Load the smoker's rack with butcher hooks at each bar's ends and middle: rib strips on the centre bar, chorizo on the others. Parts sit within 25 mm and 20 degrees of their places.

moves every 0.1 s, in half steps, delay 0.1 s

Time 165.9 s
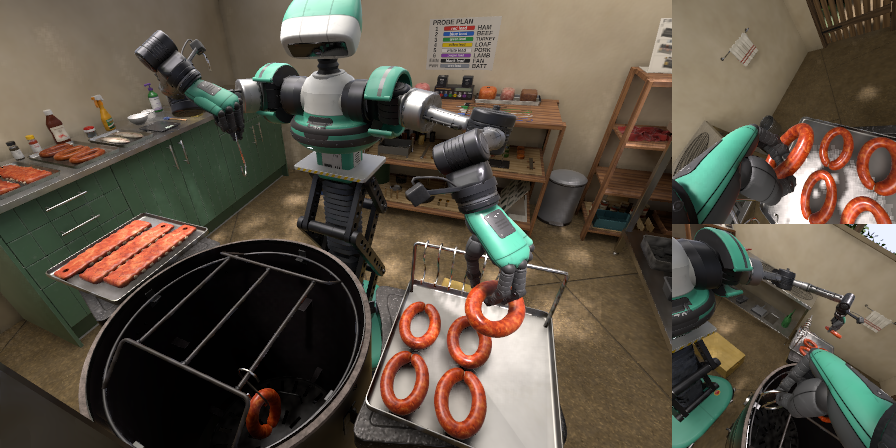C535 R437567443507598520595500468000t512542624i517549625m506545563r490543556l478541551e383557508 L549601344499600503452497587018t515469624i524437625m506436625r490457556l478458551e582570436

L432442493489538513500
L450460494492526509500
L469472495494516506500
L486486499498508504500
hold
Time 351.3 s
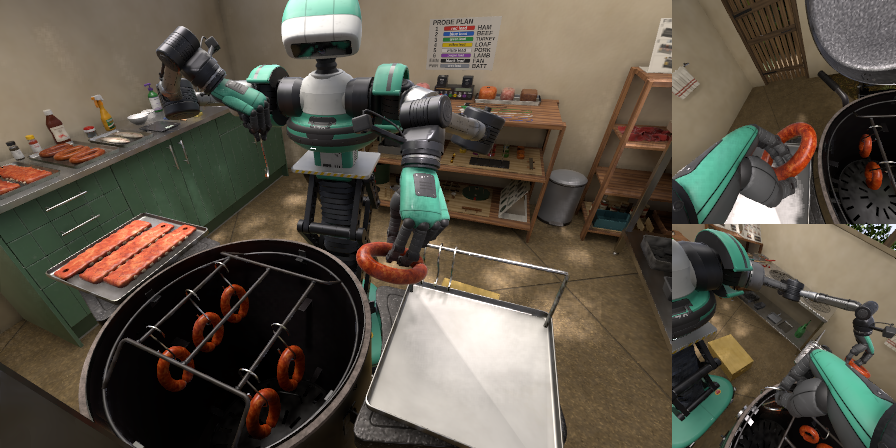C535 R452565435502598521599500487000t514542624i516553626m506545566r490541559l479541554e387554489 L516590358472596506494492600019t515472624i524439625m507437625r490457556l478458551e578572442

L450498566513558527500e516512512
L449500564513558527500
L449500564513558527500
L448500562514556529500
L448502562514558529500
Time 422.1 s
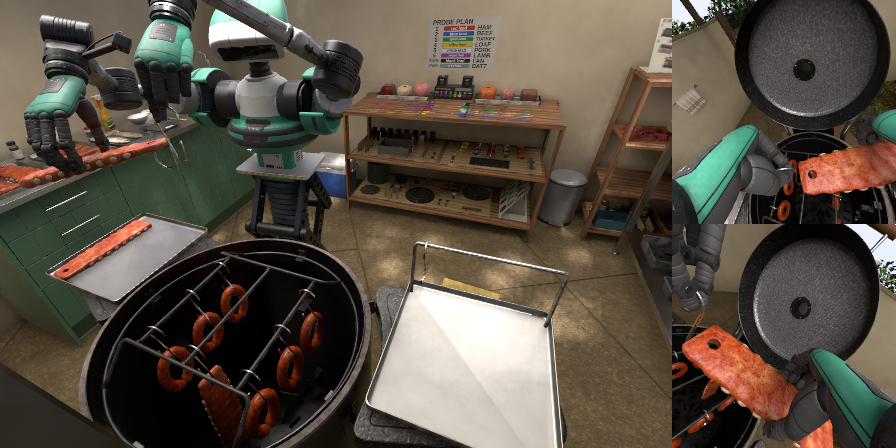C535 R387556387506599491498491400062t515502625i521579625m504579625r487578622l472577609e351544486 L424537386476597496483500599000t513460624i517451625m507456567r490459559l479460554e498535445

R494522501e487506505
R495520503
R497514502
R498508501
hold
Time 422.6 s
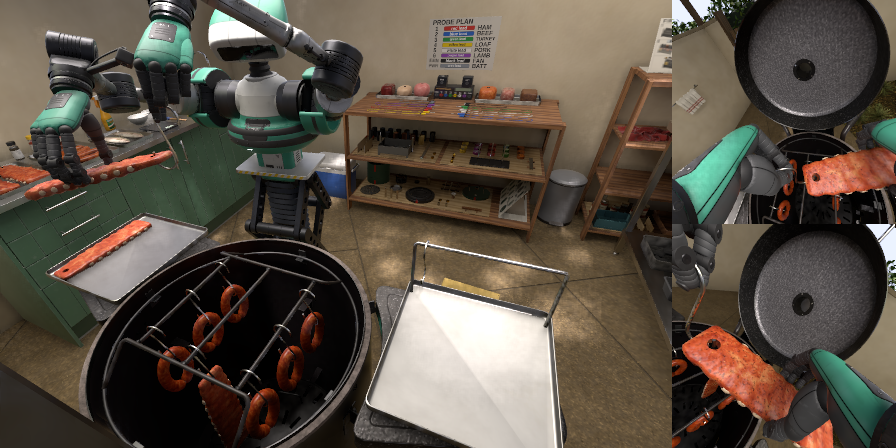C535 R386561387506599491498491400062t515502625i521579625m504579625r487578622l472577609e348547487 L424537386476597496483500599000t513460624i517451625m507456567r490459559l479460554e498535445

hold
hold
R500502504501500495500
R502512508502502487500
R504526507500502477500
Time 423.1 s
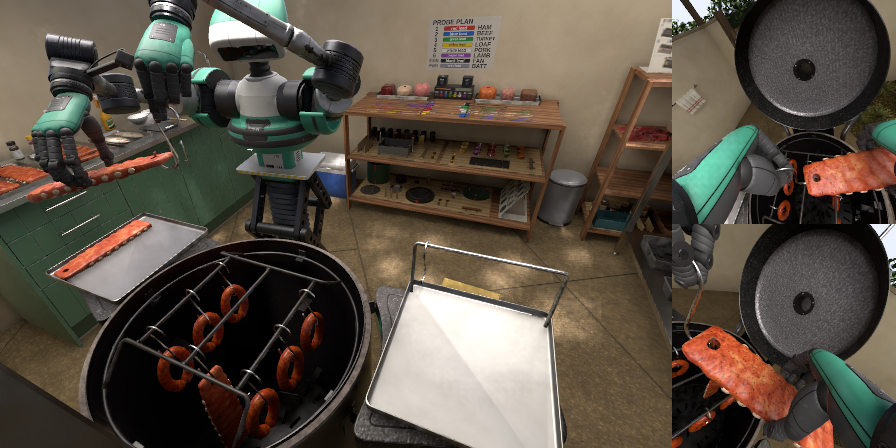C535 R386562387509599491498492400062t515502625i521579625m504579625r487578622l472577609e348547487 L424537386476597496483500599000t513460624i517451625m507456567r490459559l479460554e498535445

R507536505500502468500
R510544501499500462500t502534497
R512544500498500460500
R516542500497500458500
R521540500497500458500e475552517
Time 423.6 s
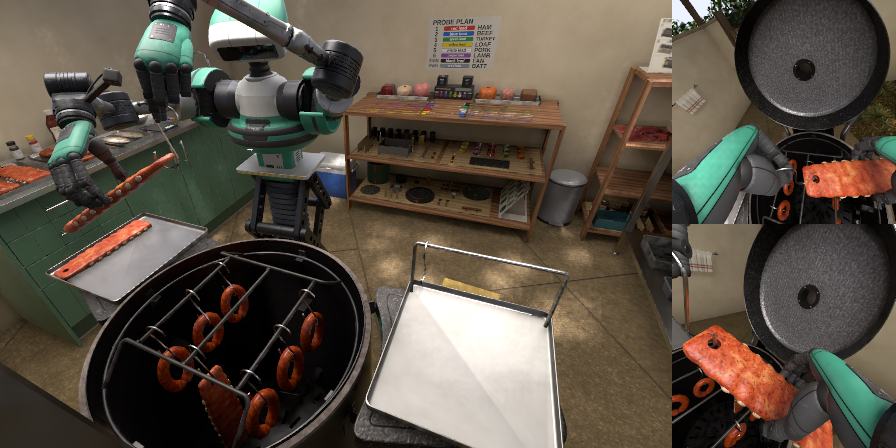C535 R390573387538592490494492401062t515502625i521579625m504579625r487578622l472577609e340559490 L424537386476597496483500599000t513460624i517451625m507456567r490459559l479460554e498535445

R523540500498500460500
R525540499498498460500
R530536499497498458500
R530536499497500458500
R534532499498500460500
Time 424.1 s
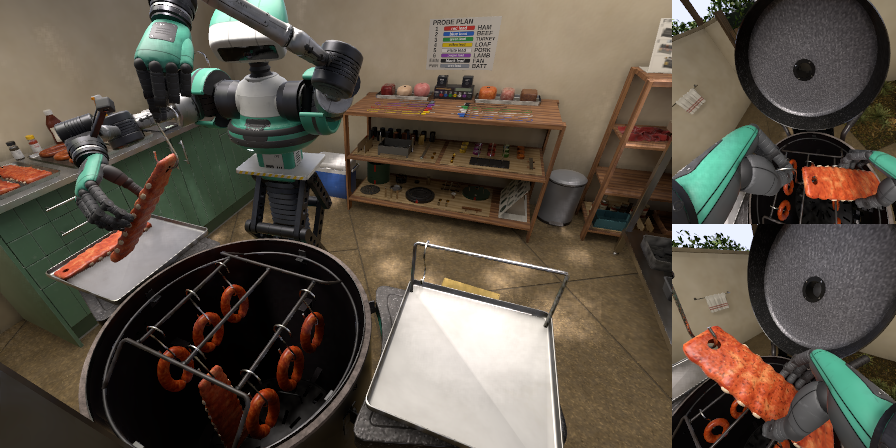C535 R398583387569571488492492401062t515502625i521579625m504579625r487578622l472577609e336574493 L424537386476597496483500599000t513460624i517451625m507456567r490459559l479460554e498535445

R537530500498500460500
R541526499498500460500
R540526498498500460500
R540520498497498463500
R541518499499500466500
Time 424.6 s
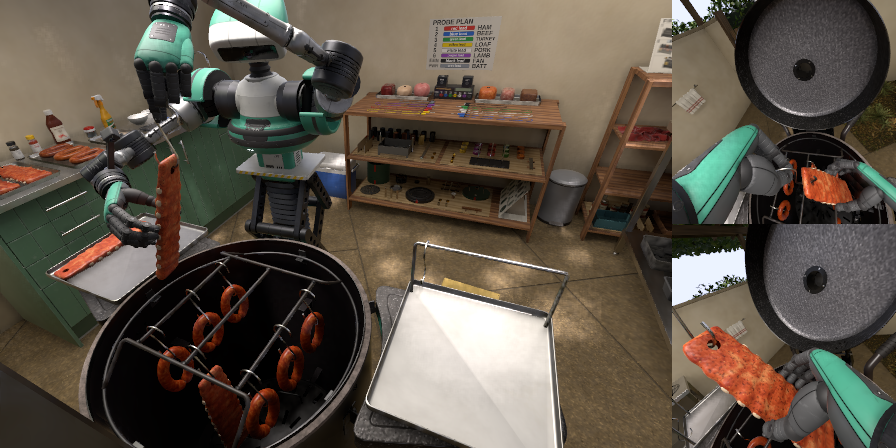C535 R409590386590542487489493401062t515502625i521579625m504579625r487578622l472577609e339589494 L424537386476597496483500599000t513460624i517451625m507456567r490459559l479460554e498535445

R541512499498500473500e522534499
R539510500499500478500
R539508500500500479500
R538508501501500481500
R533506502500500484500
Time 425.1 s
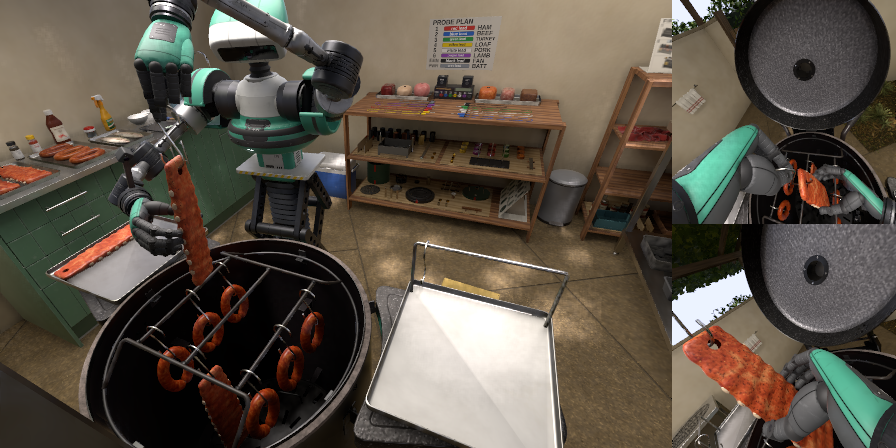C535 R420593386597520487488495401062t515502625i521579625m504579625r487578622l472577609e345599494 L424537386476597496483500599000t513459624i517452625m507456567r490459559l479460554e498535445

R523504500500502488500
R514502501
hold
hold
hold
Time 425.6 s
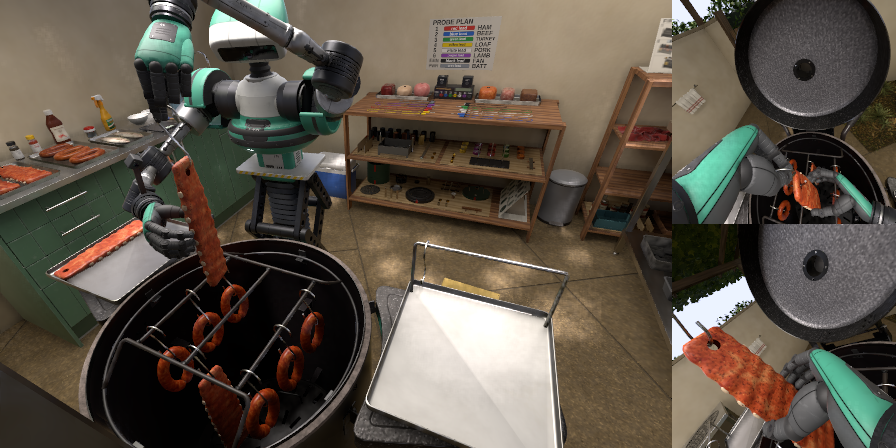C535 R425594386598513486487496401062t515502625i521579625m504579625r487578622l472577609e349603494 L424537386476597496483500599000t512460624i517451625m507456567r490459559l479460554e498535445

R501498502499500498500t501517500i500491499m501496499r500497500
Rt500501500i500499500m500499500r500499500
Rt500499500i500501500m500501500r500501500l500501500
Rt501500500i500502500m500502500r500502500l500502500
R498498501t501500501i500502500m500503500r500503500l500503500
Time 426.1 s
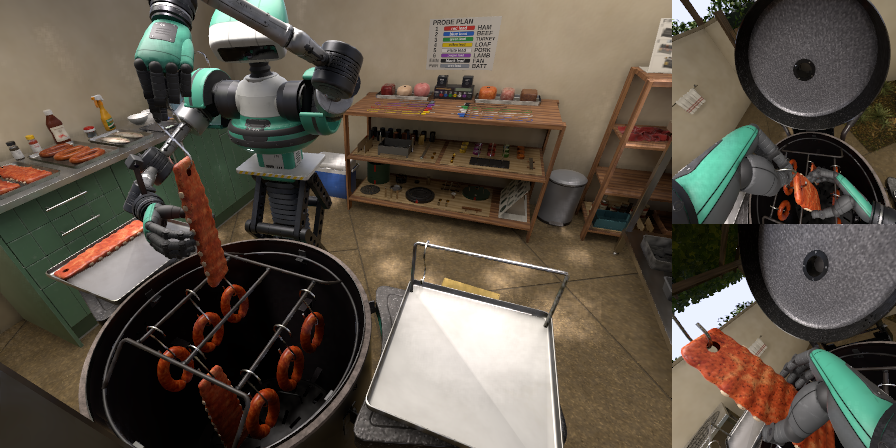C535 R425594386598513486487495401067t513498624i521580625m504580625r487579622l472578609e349604494 L424537386476597496483500599000t512460624i517451625m507456567r490459559l479460554e498535445

Rt501500501i500502500m500503500r500503500l500504500 Lt504492498i501506498
Rt501494500i500513500m500512500r500512500l500512500 Lt504491498i501507498
R501500502t501490498i500520499m500516500r500516500l500516497 Lt504490497i502508497m500500499r500499499l500499499
Rt501492498i500515499r500515500l500514496 Lt504489496i502510496m500499497r500499498
Rt500498500i500505500l500508497 Lt503488496i501511495m500500497l500499498
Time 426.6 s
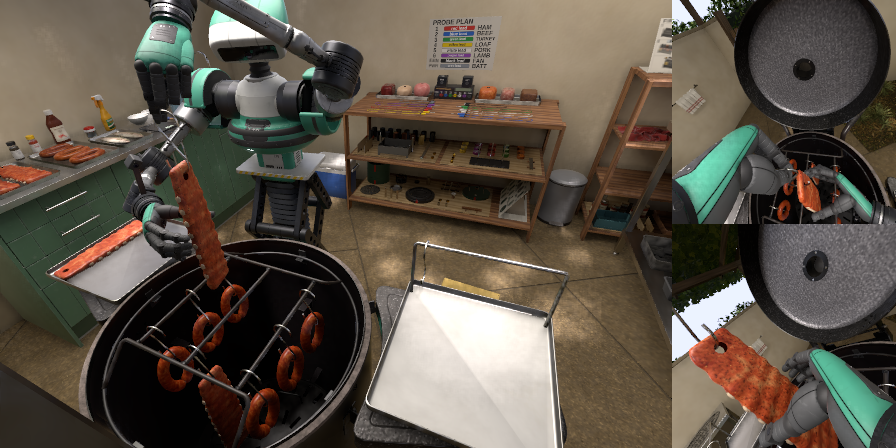C535 R425594386598512486487495401090t515490624i521597625m504595626r487594622l472592608e349604494 L424537386476597496483500599000t512459624i518451625m507456566r490458559l478459553e498535445

R493498504t500502501 Li501512495m500499498r500499498
R480496505t500504501 Lt504488496m500500499
R458494508501500502500t500504501i500499500
R435490512502500503500t500504501 Lm500500499r500500499
R417488516503504510500t500503500
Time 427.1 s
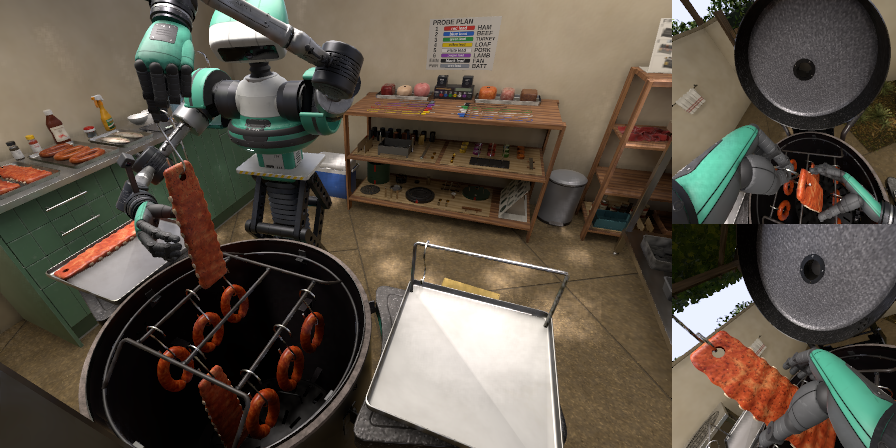C535 R419593386598513486486496401090t515493624i521598626m504598625r487599622l472599605e347604495 L424537386476597496483500599000t511458624i519452625m507455563r490457557l478458551e498535445

R410488520508508518500e433456532
R407490523514512529500
R400490527518516538500 L501500502499502498500t506489496
R399490528521520545500 L503506501497506495500e505496501
R396488528522522547500 L503514501496512489500
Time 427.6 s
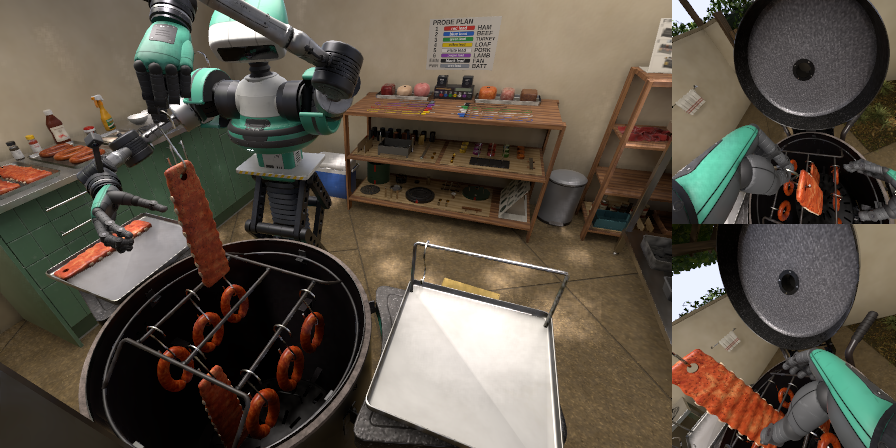C535 R394592392590538479476502403088t515495624i521598625m504598625r487599622l472599605e331592504 L424538386477597496484500599000t511457624i519453625m507455563r490457556l478459551e498535445

R396490528522522547500 L503520501494518482500
R396492528523520549500 L503530498494522478500
R398494527523520549500 L503534498493524476500t507489497
R399494526523522549500 L503538498492524474500
R400498527524524546500 L502542496494522478500
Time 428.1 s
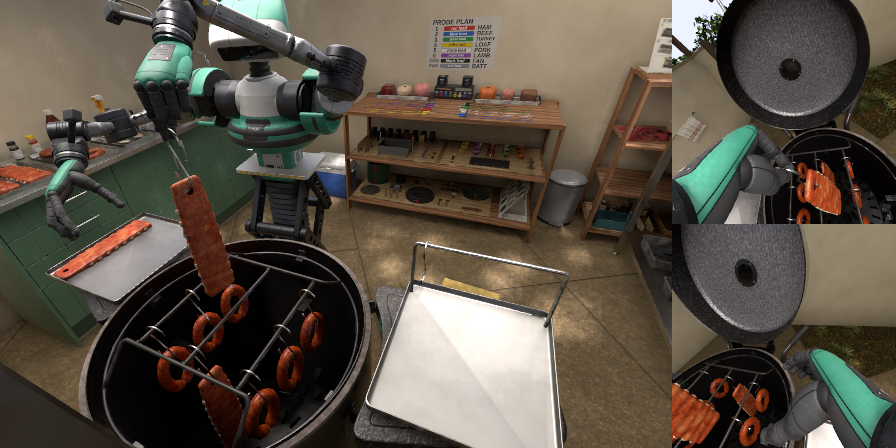C535 R365591398560576475455507411088t515495624i521598625m504598625r487599622l472599605e322575512 L426546385494600494503506600000t512458624i519453625m507455563r490457556l478459551e500537444

R403500533525528543500e493458508 L502550496494518482500
R407510542526534541500 L500558496496512489500
R412518551525540536500 L496570493499506494500e515524494
R422528561525550527500t500502500r501497500l500498501 L496582489t508488496e514528492
R436538569523558519500t500510501i500495501m500498500 L495594487e513536490
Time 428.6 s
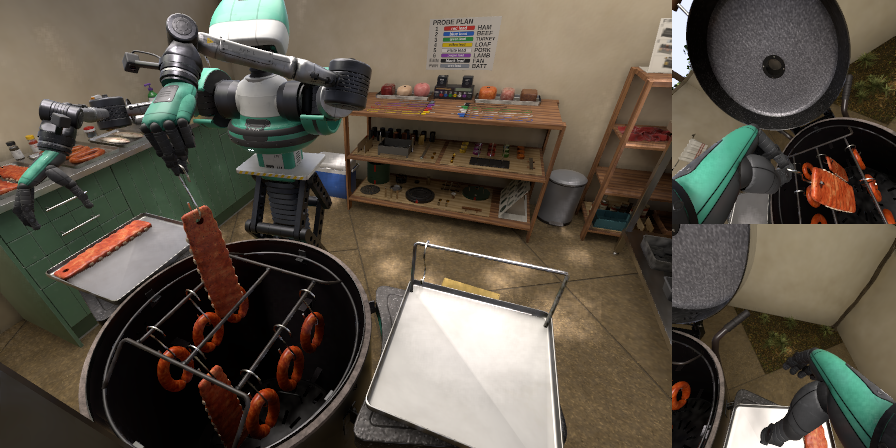C535 R338594409523596481427504431088t515495624i521598625m504598625r487599622l472599605e319567515 L426562383505599491516508598000t512458624i519452625m507455563r490457556l478459551e503542443

R449546576520562514500t500502500i500498500r500499500l500501500 L493604488500500500500e510542490
R462550578517566509500t500507501i500496501m500498500r500499500l501499501 L495608487e508542491
R471552577514568504500t500516501i500492501m500495500 L492608486e507544492
R476554578512568500500t500498500i500500499m500499500 L494608485e502544492
R479554579512568500500t500493499 L495606487e498542492
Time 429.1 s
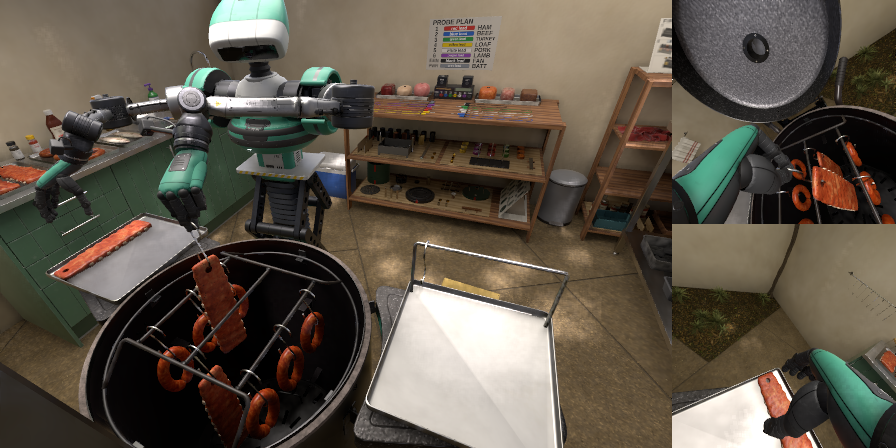C535 R325606429504599487401502484068t515509626i521591627m504594625r488596622l473596606e317567519 L424591380506599491516508598000t513458624i519452625m507455563r490457556l478459551e505553440

R478554577512566500500i500505499e501510497 L493604488e496542493
R480550569512560500500e499516503 L494592490e493538495
R483550558511548498500e499512505 L497580490e494530497
R490554543508534498500e499506505 L498564492
R494562526504520500500 L501550495
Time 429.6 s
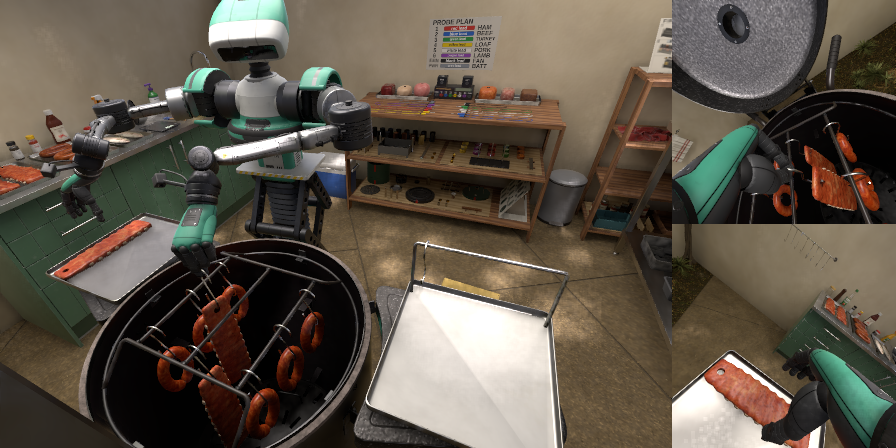C535 R319619447498600494407500536082t515499625i521595625m504595625r488596622l473596606e317571521 L423616376505599491516508598000t513458624i519452625m507455563r490457556l478459551e504563438

R499558514502510499500 L503532498
R501538506502504499500 L504518500
R501518502 L503508501
Lt509487496
hold
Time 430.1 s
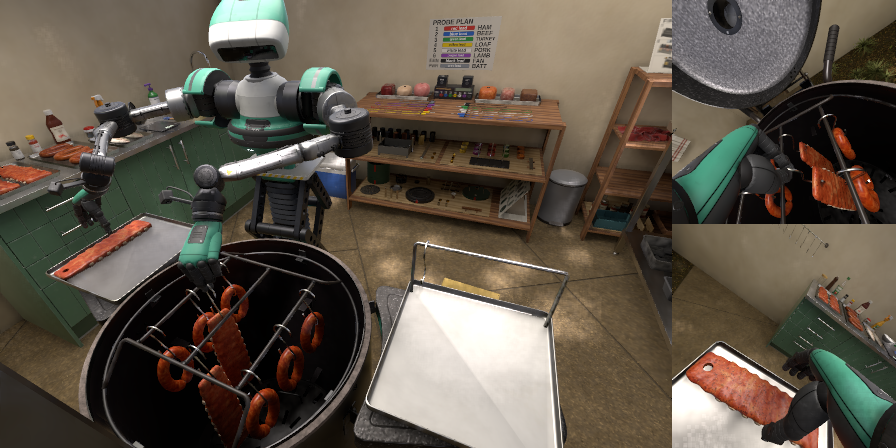C535 R318629449498600495409500542082t515498625i521595625m504595625r488596622l473596606e317573522 L423623376505599491516508598000t513458624i519452625m507455563r490457556l478459551e504567438

hold
hold
hold
hold
hold
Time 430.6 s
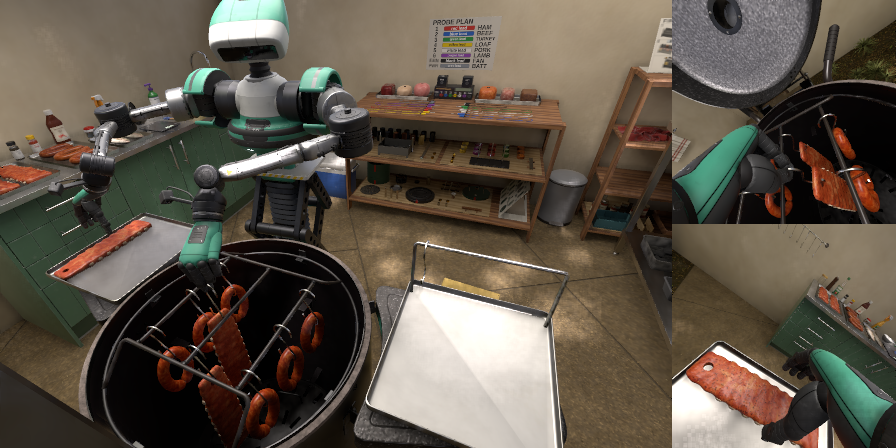C535 R319629449498600495409500542082t515498625i521595625m504595625r488596622l473596606e317574521 L423623376505599491516508598000t514458625i519452625m507455563r490457556l478459551e504567438

R501514502 L500496500500498500500
R503530501 L502498499500496500500
R503548501 L503504498500492500500
R504556500 L504506500500488500500
R503554501 L506508499499486498500
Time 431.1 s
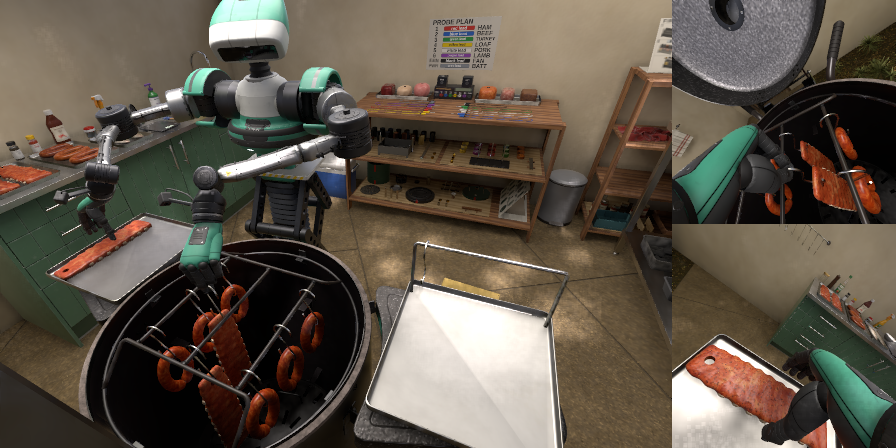C535 R319636449498600496409500542082t515498625i521595625m504595625r488596622l473596606e317576521 L424624375506599491512508599000t514458625i519452625m507455563r490457556l478459551e503568438

R500544500 L509510495499484498500
R499532503 L509510495500486500500
R501520502t500502500i500498500m500497500r500499500l500501500 L510506497500488500500
R501510502t500504500i500495500m500495500r500496500l500499500 L518502492500492500500
Rt500504500l500498501 L526502489500494500500
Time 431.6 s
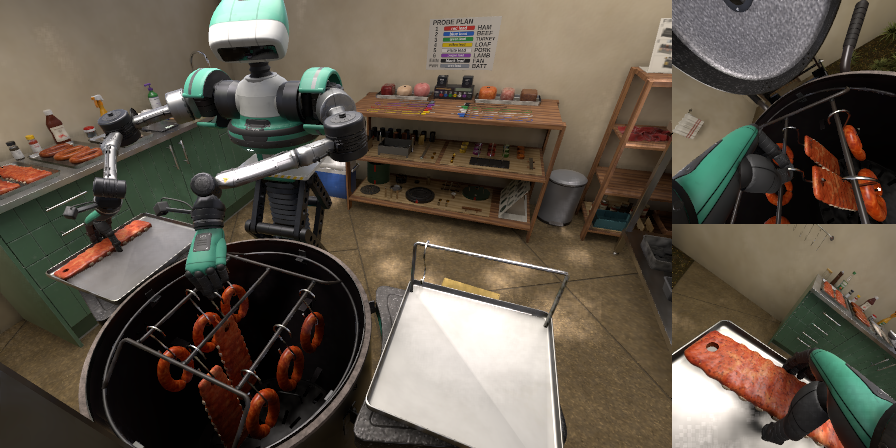C535 R319646449498600495409500542080t515499625i521594625m504594625r488595622l472597606e318580520 L426627374507599492500508600000t514458625i519452625m507455563r490457556l478459551e501569438

Rt500504500i500495500m500501500r500496500l500495502 L531502486
Rt500504500i500501500m500501500r500496500l499494502 L528506488
Rt500504500l500496501 L521516492
Rt500504500r500501500l500495501 L508526498e500506500
Rt500504500l500499500 L499530503e498506501
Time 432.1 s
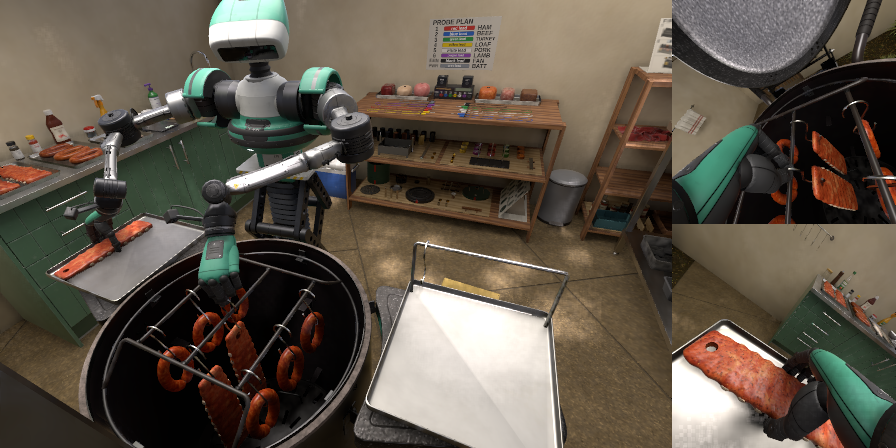C535 R319646449498600495409500542072t515505625i521593625m504593625r488591622l472589609e318580520 L433632371507599492498508600000t514458625i519452625m507455563r490457556l478459551e505571438

Rt500506500i500496500m500498500r500500499l500500501 L493528504e493510500
Rt501520499i500488501m500494500r500498500 L493526504e493512500
Rt502533495i500482500m500490499r500496500 L493522504t505490497i499509496e493508500
Rt502536494i499482500m500491499r500495500l500498501 L494512506500504500500t502497499i499501499m500501503r500501502l500501501
Rt502536493i499479499m500489499r500495500l500496501 L496506505500508500500t501502500i499497501m500501506
